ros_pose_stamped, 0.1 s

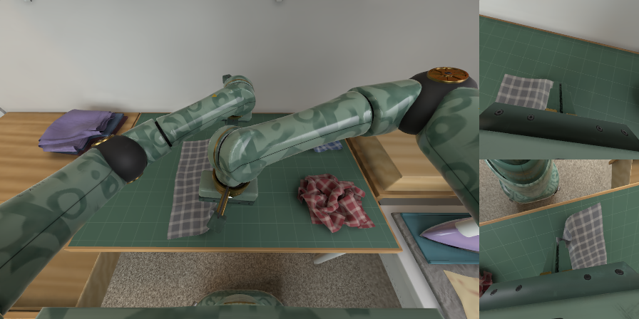R 337 41 911, 0 19 -98, 0 98 19, 2. L 661 41 909, 54 18 -82, 9 -98 -15, 2. Base. Head 0 52. Camera 159 0 1323, 62 0 -78, 0 -100 0
right_pose: {position: {x: 0.3366, y: 0.0414, z: 0.9111}, orientation: {x: -0.002, y: -0.996, z: -0.094, w: 0.000}}
right_gripper: {position: 0.0023}
left_pose: {position: {x: 0.6607, y: 0.0406, z: 0.9088}, orientation: {x: -0.954, y: -0.022, z: -0.285, w: 0.087}}
left_gripper: {position: 0.0019}
base: {forward: 0.0000, left: 0.0000, turn_left: 0.000}
head: {pan: 0.002, tilt: 0.901}

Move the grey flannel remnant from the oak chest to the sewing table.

right_pose: {position: {x: 0.3362, y: 0.0311, z: 0.8968}, orientation: {x: -0.002, y: -0.995, z: -0.101, w: 0.000}}
right_gripper: {position: 0.0031}
left_pose: {position: {x: 0.6612, y: 0.0312, z: 0.8933}, orientation: {x: -0.950, y: -0.026, z: -0.298, w: 0.092}}
left_gripper: {position: 0.0030}
base: {forward: 0.0001, left: -0.0001, turn_left: 0.000}
head: {pan: 0.002, tilt: 0.902}
